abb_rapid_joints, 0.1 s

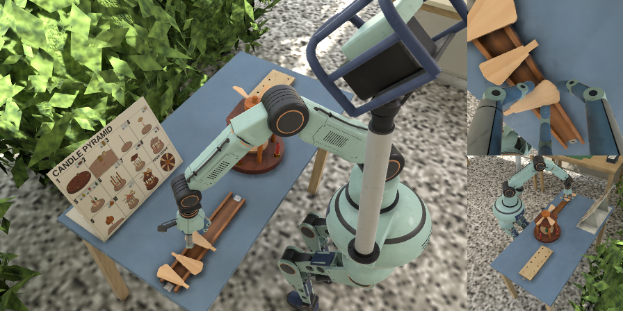R joints -46 40 88 -11 44 113, 364 406 49, 0 0 -100, 50 -87 0, 42, tips 0 -28 146, 26 15 146, -25 15 146. Torso joints 195. Base. Camera -83 868 1186, 35 -55 -76, -84 -54 1
MoveAbsJ [-45.8,40.4,88.3,-10.9,44.3,113.3], vmax, fine, tool0;
g_MoveTo 41.9;
Set_thumb [0.0,-28.4,146.1];
Set_index [25.6,14.8,145.8];
Set_middle [-24.9,14.6,146.2];
Set_torso [194.6];
Set_base [0.0,0.0,0.0];

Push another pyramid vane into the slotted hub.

MoveAbsJ [-45.8,39.7,88.8,-10.9,44.5,112.7], vmax, fine, tool0;
g_MoveTo 26.9;
Set_thumb [0.0,-20.6,143.9];
Set_index [16.0,9.8,142.8];
Set_middle [-14.9,8.5,142.2];
